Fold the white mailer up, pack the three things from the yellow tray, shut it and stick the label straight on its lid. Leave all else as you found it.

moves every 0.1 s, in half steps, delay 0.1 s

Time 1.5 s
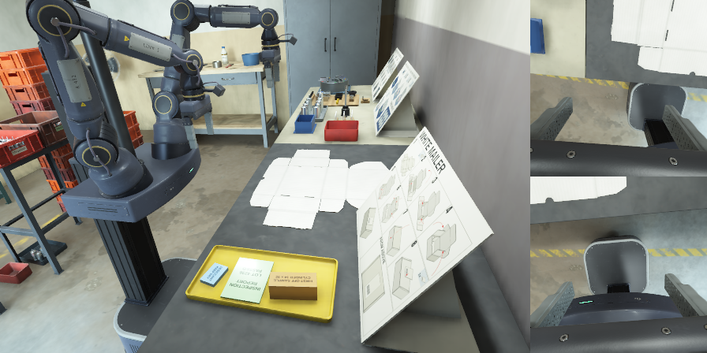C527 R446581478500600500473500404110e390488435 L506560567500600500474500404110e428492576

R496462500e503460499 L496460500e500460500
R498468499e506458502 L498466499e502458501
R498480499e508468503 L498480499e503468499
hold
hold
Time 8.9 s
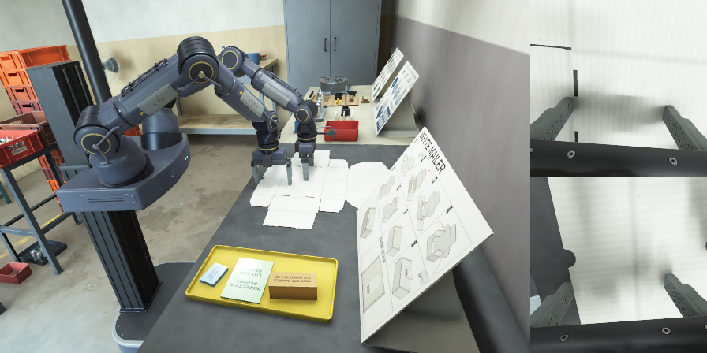C527 R498635494505600499596495473110e459522453 L532636510501600500473500404110e472535541

R514456497490500465500e461440542
R517448496489500462500e452436552
R521444497490500460500e448438559
R528446494493500467500e453452546
R497514501502500511500 L500500500500500500500
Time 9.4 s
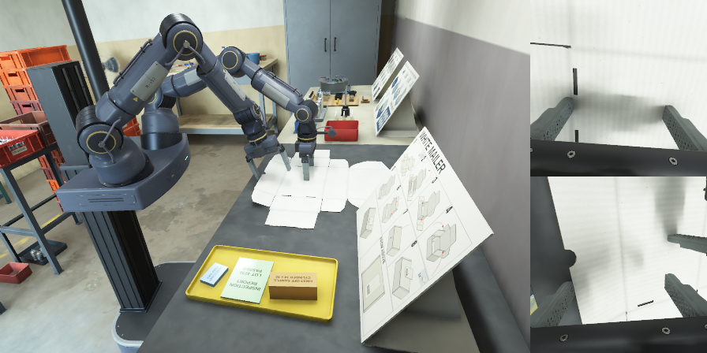C527 R501623493536593490589463475110e447506466 L532636510501600500473500404110e472535540

hold
hold
hold
hold
R490516501505500515500 L496504500
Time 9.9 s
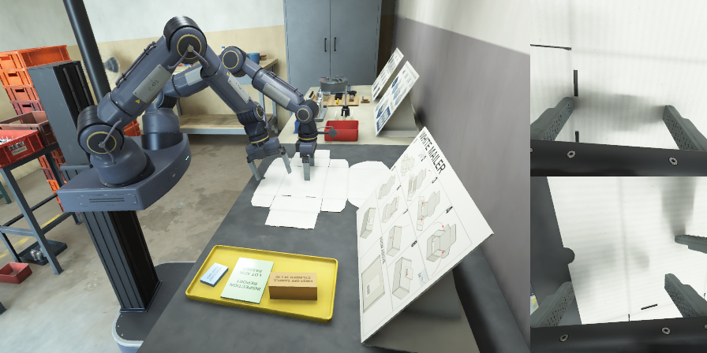C527 R499628494526596492593473475110e450510462 L532636510501600500474500404110e472535541

R484532502509500527500 L496508500
R487536501511500531500 L494510501
R493528503510500525500 L493514500
R497516501505500515500
hold
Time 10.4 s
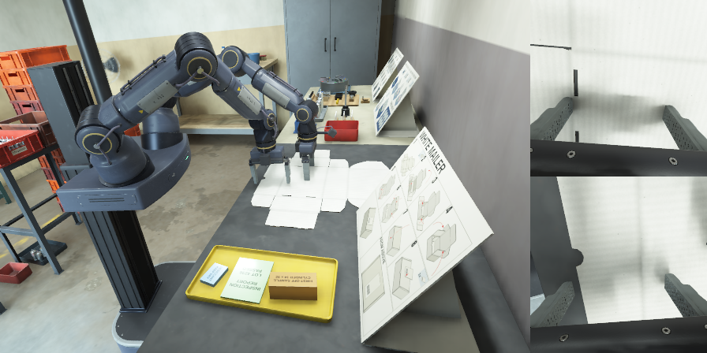C527 R497635494504600499596496474110e458521452 L532636510502600500473500404110e472535541

hold
hold
R501504498 L492518502
R503508499 L492520502
R501506498
hold
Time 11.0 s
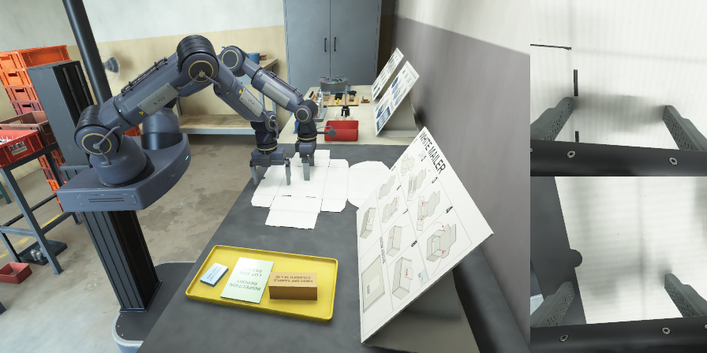C527 R497636494504600499596496474110e459522452 L532636510502600500473500404110e472535541

hold
R504500498 L490522501
R507500497 L490524501
R509500497
R509500497
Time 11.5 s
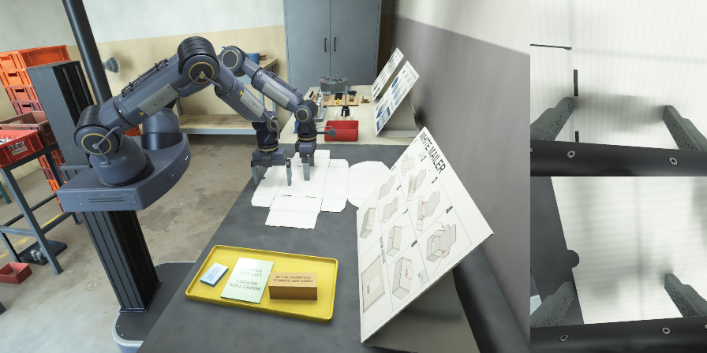C527 R498636494503600499596497474110e459523452 L532636510502600499473500404110e472535541

R508498498
R508494498
R508486498500500493500
R508478498498500484500
R509468497493500474500
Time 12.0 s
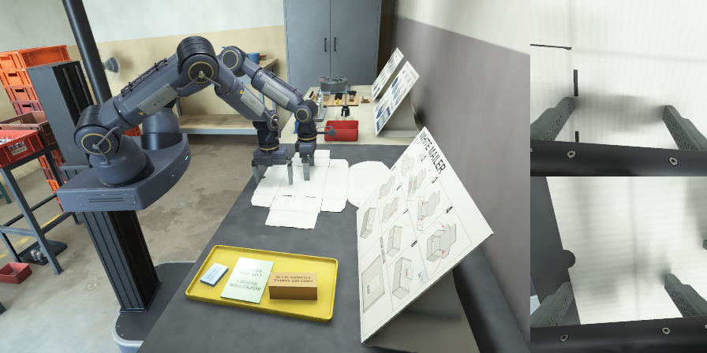C527 R499634493507600499596493474110e458520453 L532636510502600499473500404110e472535541

R511458498491500466500
R514450497489500462500
R518446495491500463500
R525448495492500468500
R532450492495502475500
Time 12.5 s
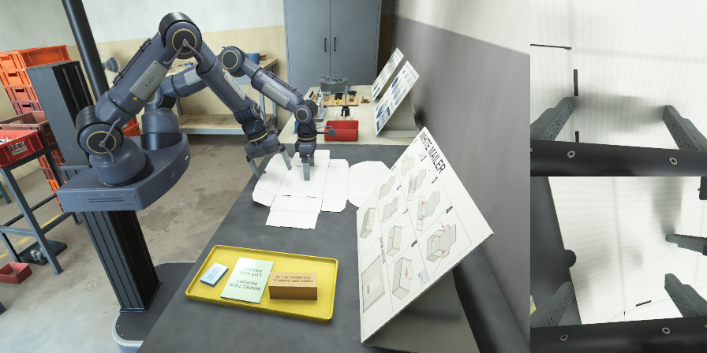C527 R500623493533594491591465476110e448507464 L532636510502600499474500404110e472535541

R541462488499502490500
R546472487502500501500
R551484483502500511500
R550494478504502519500
R548504459507500526500
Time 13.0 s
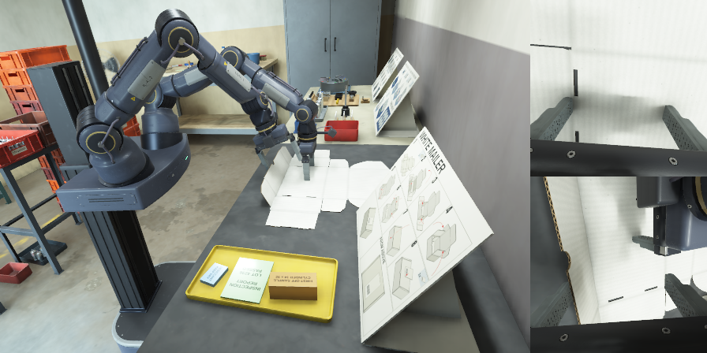C527 R511616490530595492592469475110e450508456 L532636510502600500474500404110e472535541

R544514443508500529500
R542522435507500526500
R541528443505500522500
R540534457504500517500
R535536472504500512500
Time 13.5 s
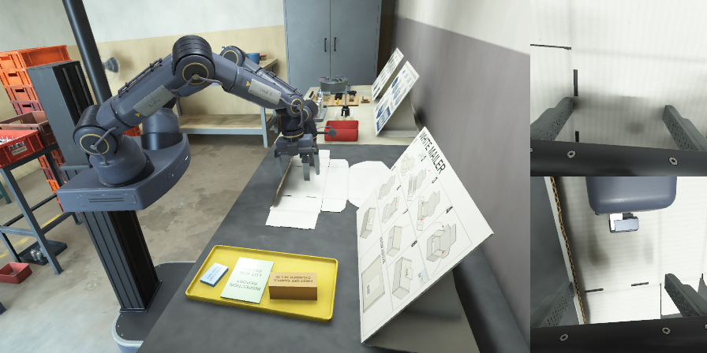C527 R522622477507600499596493474110e459524443 L532636510502600500474500404110e472535541

R526532481
R518524490499498502500
R512516493
hold
hold
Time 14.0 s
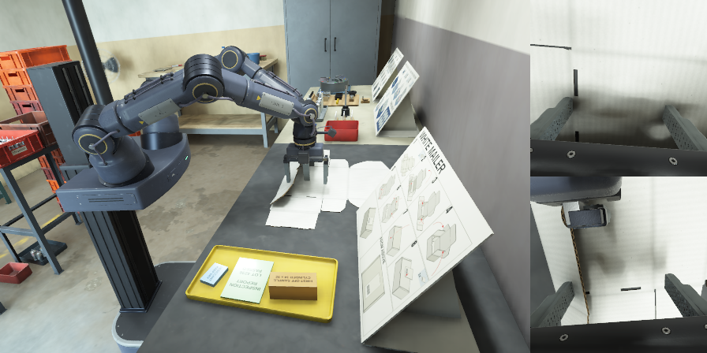C527 R526626475501600500597499474110e463532444 L532636510502600499474500404110e472535541

hold
hold
hold
hold
hold
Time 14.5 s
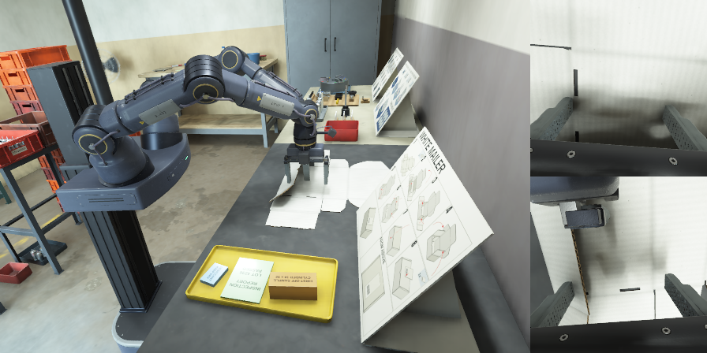C527 R526627475502600500597499474110e463532444 L532636510502600499474500404110e472535541

hold
hold
R476490501498500499460
R449478510499500502460
R438484515499500502460
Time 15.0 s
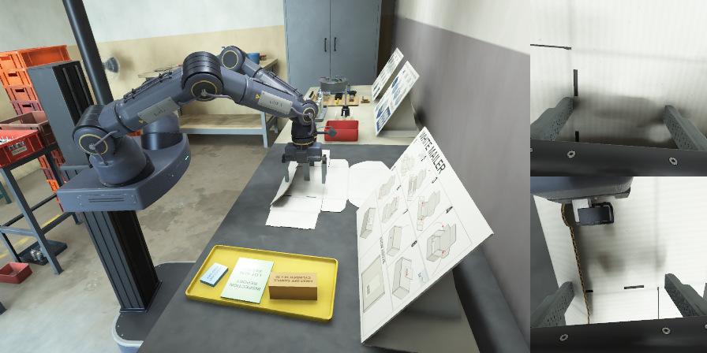C527 R521624476500600500596500474104e461527443 L532636510502600500474500404110e472535541

R443494515500500500460
R445498515500500500460
R448498514500500500460
R452500512500500500460
R457500511500500500460e489482495 L490522501
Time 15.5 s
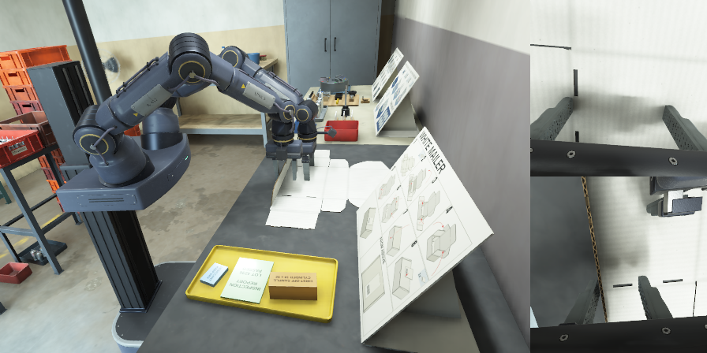C527 R508624479500600500596500474039e457520442 L532636510502600500474500404110e472535541

R463500509500500500468e491486496 L490506501
R470498509e492488497 L490492501
R481498504 L492488502
hold
hold
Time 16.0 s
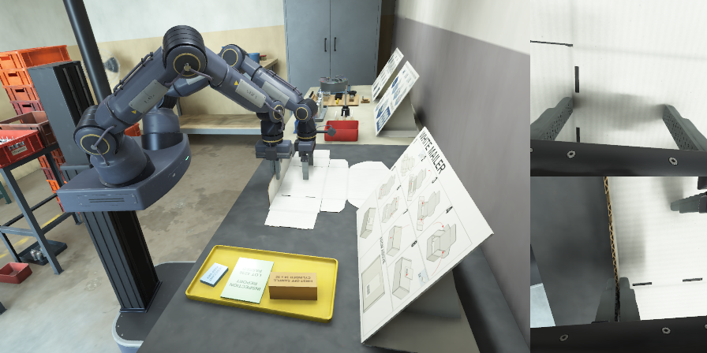C527 R501624481500600500596500474002e454515441 L531634511501600500474500404110e472533541

hold
hold
hold
R496500502
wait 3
R483500501500496500500 L484498506500498500500
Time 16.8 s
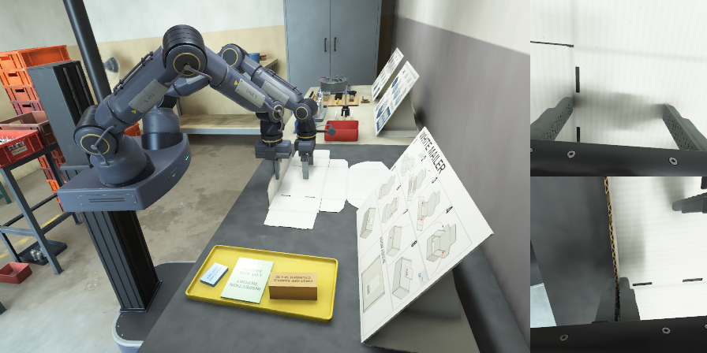C527 R500624481500600500596500474002e454515441 L531634511501600500473500404110e472533541

R467500503500494500500 L470498516500494500500
R452500505500494500500 L458498525500494500500
R445500505501494503500 L449500531500494500500
R443500504501492503500 L442500534500494500500
R445500505500494500500 L443498532500492500500
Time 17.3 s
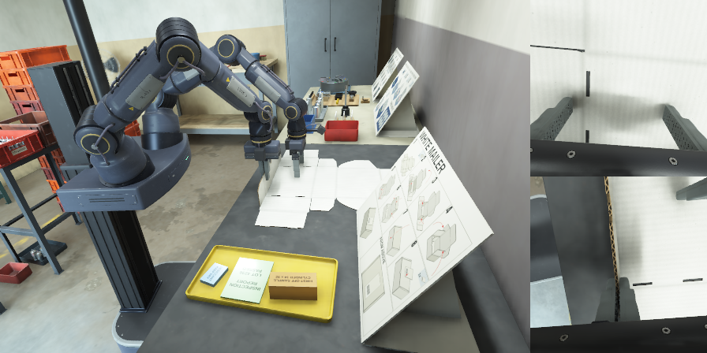C527 R490624482501600500598499478002e451511441 L522634516501600500478500402110e469525545

R453502506499494502500 L450498530500492500500
R469502504499494502500 L458500525499494502500
R483502501 L475506513
R493502500501496503520 L490512505
R498502499501498503500 L497510501
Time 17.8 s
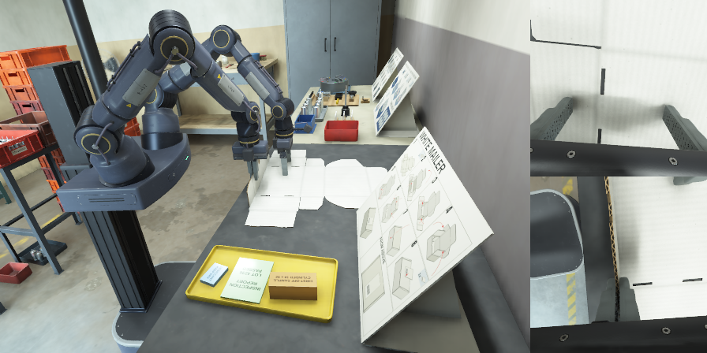C527 R482624483501600500598499482002e448507442 L512635522501600499483499401110e465518549

hold
L499504502500500500500
hold
R499498502
R497496501500500500508
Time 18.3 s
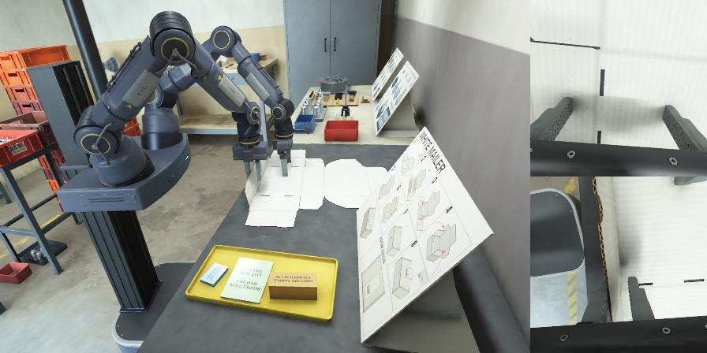C527 R482624483500600500599500483022e449508442 L512636522501600500483500401110e466518548

R494480501 L497510501
R492464502 L494516501
R493452500 L494518501
R499450497500504500540
R522458481500524500540
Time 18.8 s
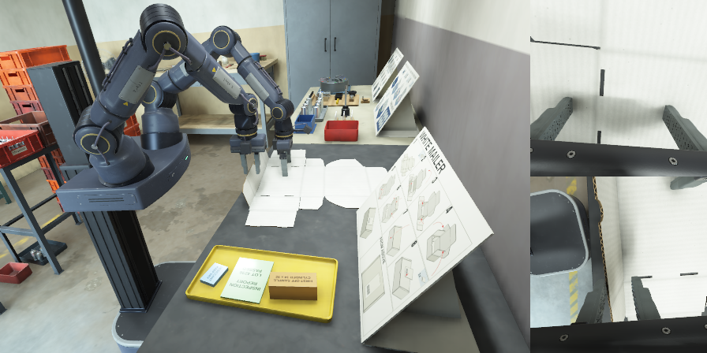C527 R481616483500600500599500483038e445504440 L512636522501600500483500401110e466518548

R548472462502546501535
R569484449502562501500
R575494446502570501500
R580508447502576501500
R579518451503578502500
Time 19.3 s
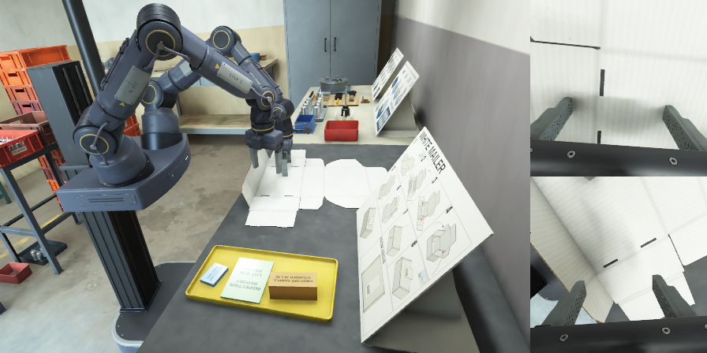C527 R499612470500600502573502432080e446505437 L512636522501600500483500401110e466519548

R578526453503578502500
R576532456502576501500
R577544462500576500500
R569552471503570499500
R554552480503564499500
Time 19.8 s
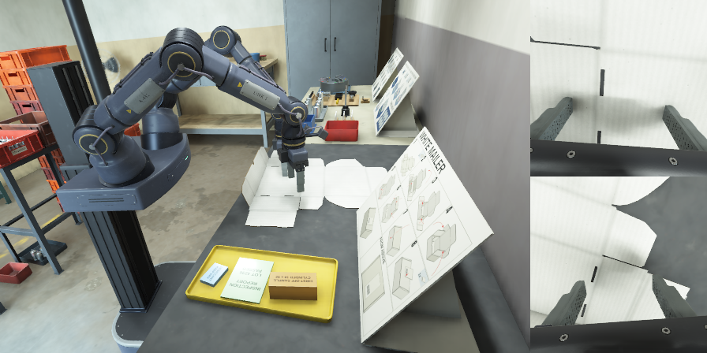C527 R518621460500600504516504401080e454516438 L512636522501600500483500401110e466518548

R535542490500554500500
R518524498500534500500
R507508500
hold
hold
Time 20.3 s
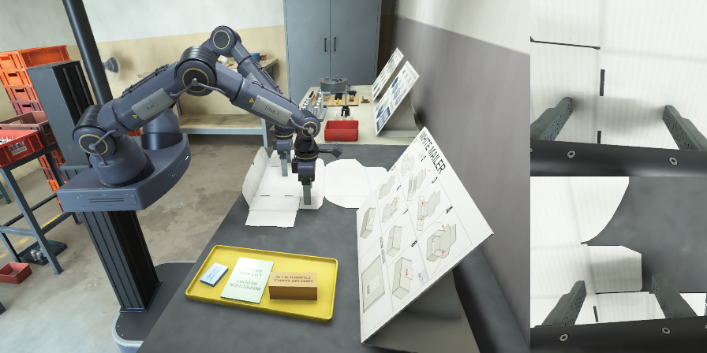C527 R525629457501600505483505402080e460526441 L512636522501600500483500401110e466518548

hold
hold
R499498502
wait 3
R499512502
R501524503
R501530503500502500500
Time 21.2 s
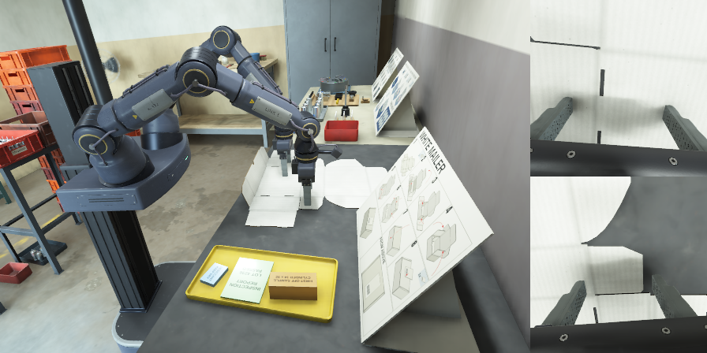C527 R525630458501600505483505402080e460527441 L512636522501600500483500401110e466518548

R499528502
R498520503
R500514504
R502506508
R501502510
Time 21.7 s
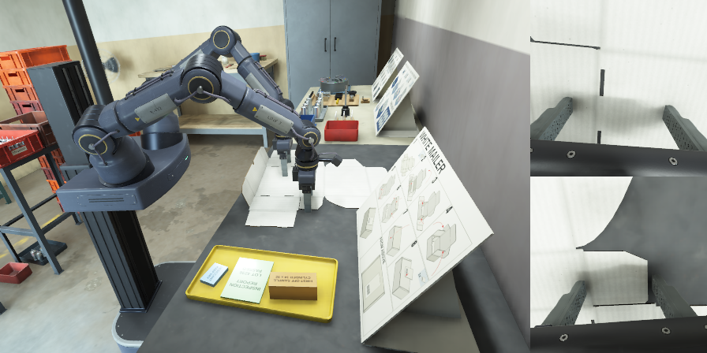C527 R525636458501600505482505402080e462531442 L512636522501600500483500401110e466518548

R501502513
R500502514
R500496512
R499488509
R500476512511500498500
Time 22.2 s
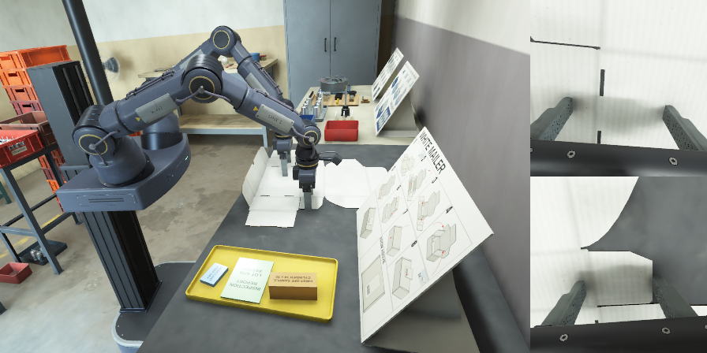C527 R525636460501600504482504402080e462531444 L512636522501600500483500401110e466518548

R500466514519500496500
R501456520525500495500
R501450527527500496500
R504448538524500496500
R505450551518498498500
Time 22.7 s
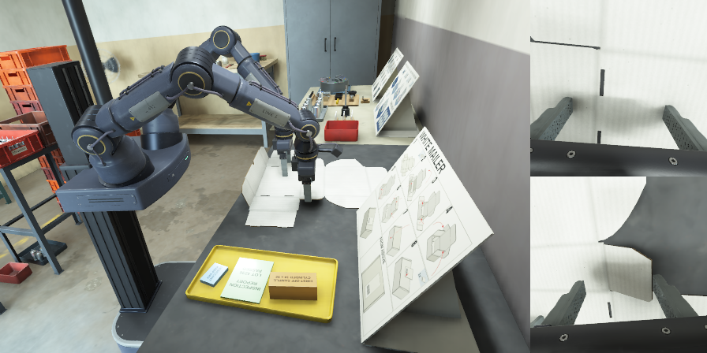C527 R526625462504598520482521404081e459526436 L512636522501600500483500401110e466518548

R509464568508498498500
R511484579497500501500
R511508586490500501500
R510534580487498501500
R509554568486498503500
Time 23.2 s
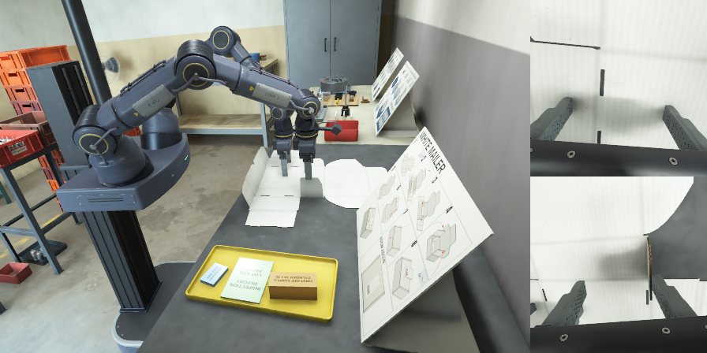C527 R529617481504599515482516403079e460525450 L512636522501600500483500401110e466519548

R505566551486500503500
R502568530489500502500
R506540528493498500500
R502524516
R498508506498500499500
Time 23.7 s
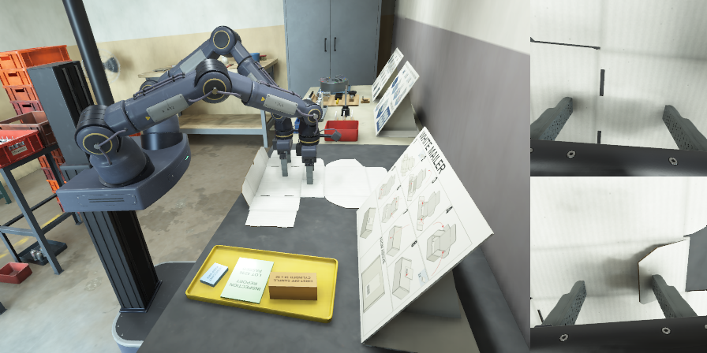C527 R531630490501600505483505402080e464536462 L512636522501600500483500401110e466518548

R496470488
R494436472e489454469
R487424454
R478436438500500500460
R463450424500500496460
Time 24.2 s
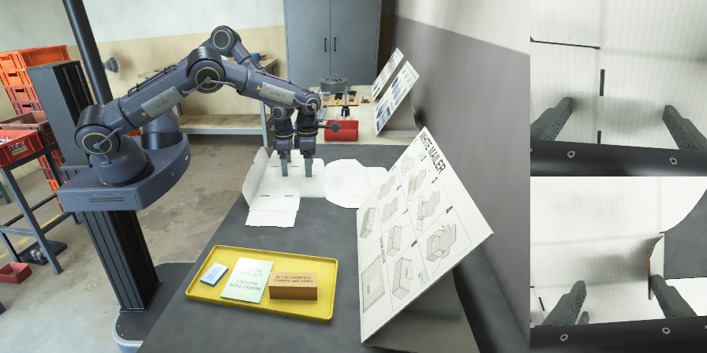C527 R528617481502600505483505402080e460525455 L512636522501600500483500401110e466518548

R448464411498500492460
R428478413495500490500
R416492424495500490500
R404502438496500488460
R395508449494502487460
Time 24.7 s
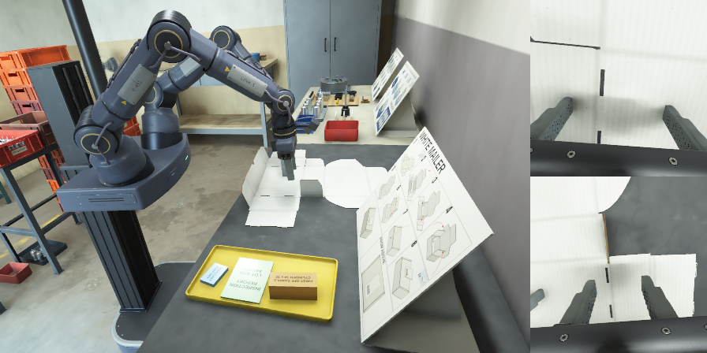C527 R511612461511599502483504402047e448507442 L512636522501600500483500401110e466518548

R392508454494500487460
R391510455494500487500
R389516466494500487500
R390524482495500490500
R391534503497500491500
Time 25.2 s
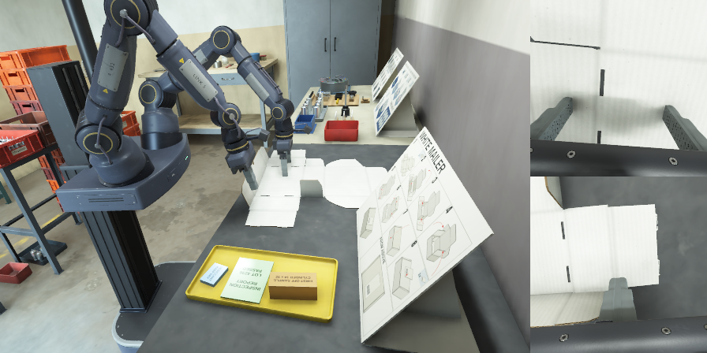C527 R482615450524597497483502401000e431491441 L512636522501600500483500401110e466519548

R398542525497502491500
R432546549495502492500
R473550564
R505544563498500499500
R526528548
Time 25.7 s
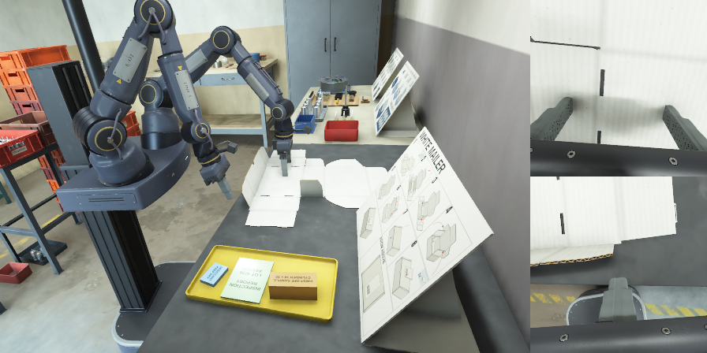C527 R465628463531595494482500402000e432497480 L512636522501600500483500401110e466519548

R544500517
R555478488
R562470481
R565474495
R563478517
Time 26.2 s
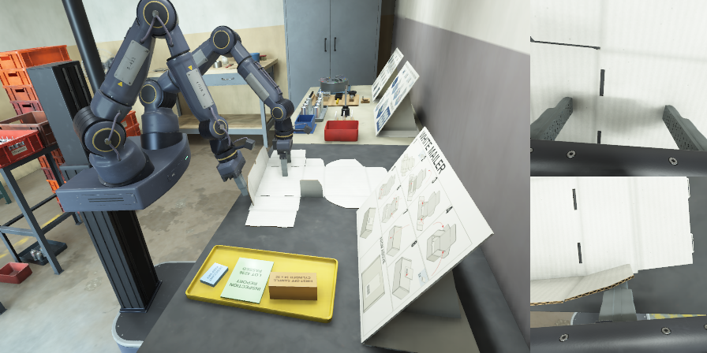C527 R478625463530595494482500402000e435496471 L512636522501600500483500401110e466519548

R559480534501500498500
R546484547
R532490557
R515496562
R500502562
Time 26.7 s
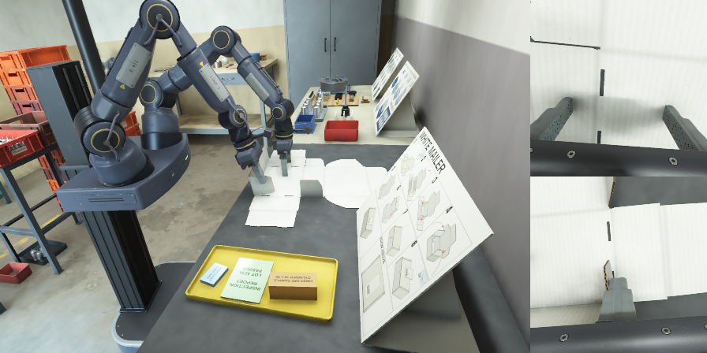C527 R491622474530595495482500402000e437496468 L512636522501600500483500401110e466518548

R489506557
R481508547
R480508535
R480508523
R488504511
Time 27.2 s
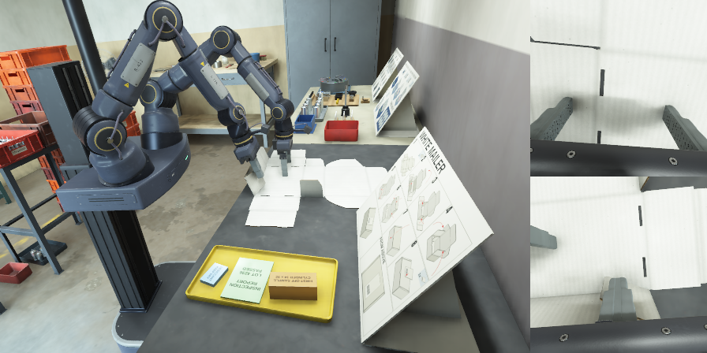C527 R487624486531595495482500402000e435498479 L512636522501600500483500401110e466518548

hold
hold
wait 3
R498502499
hold
hold
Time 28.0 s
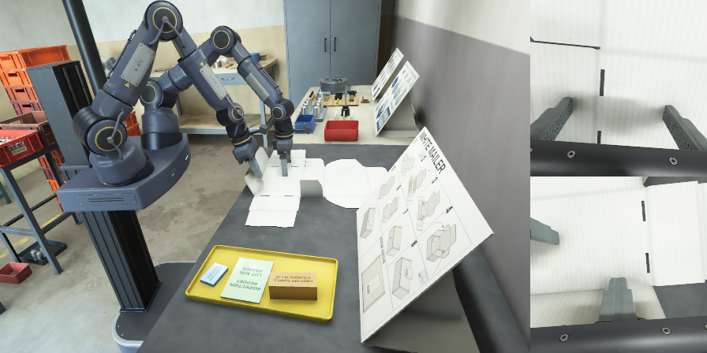C527 R487624487531595495482500402000e434499481 L512636522501600500483500401110e466518548

hold
R505488484
R512476467e503484452
R512466453
R505462444500500500540
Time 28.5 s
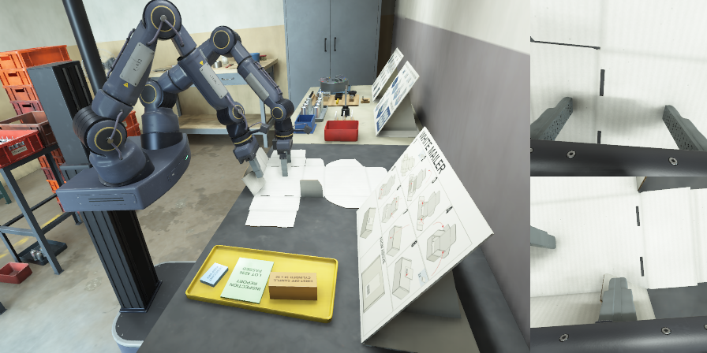C527 R488622484531595495482500402000e434497476 L512636522501600500483500401110e466519548

R493454445500500500540
R484454454499500502540 L494514501500500500470
R509470482501500506540 L500496504499500502500
R543492511502500511540 L507474507497500501500
R562510526502500516540 L529458514
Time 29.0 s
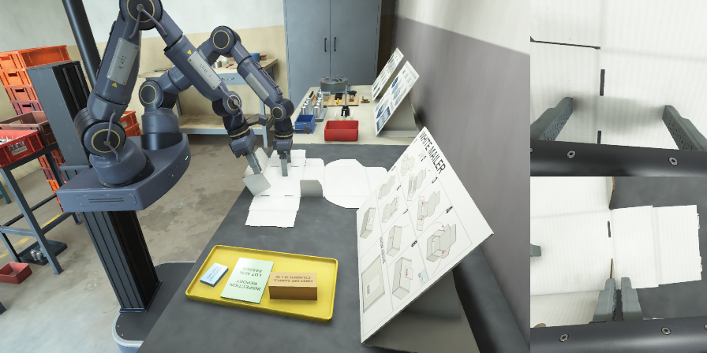C527 R488612472529596495483501402013e430490460 L511635523500600500483500401103e466519549

R558526528501500517540 L544460521497500501500
R539548521502500518540 L553476525497502501500
R520566513505500518540 L558490528497502501500
R507574507504500517539 L561500527497500501500
R501574506504500517500 L562504526497500501500
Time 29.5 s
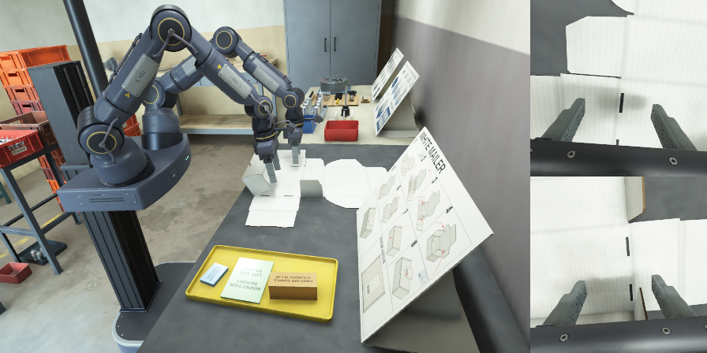C527 R501621478513599498482500402085e446504457 L524628528500600497482497402080e467521554

R498558503505500515500 L557516525
R498538499504500512500 L551526521498500499500
R498524499500500507500 L531528511
R498518499 L515526503
R496514500 L502518497
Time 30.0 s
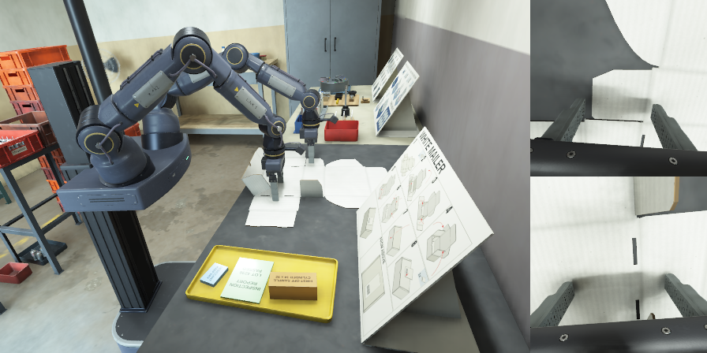C527 R501636479500600500482500402110e456517456 L538634534499600495482495402080e473536555

R494516498 L499514494
R492518497 L498508492
L498504489
L497504486
L496502483
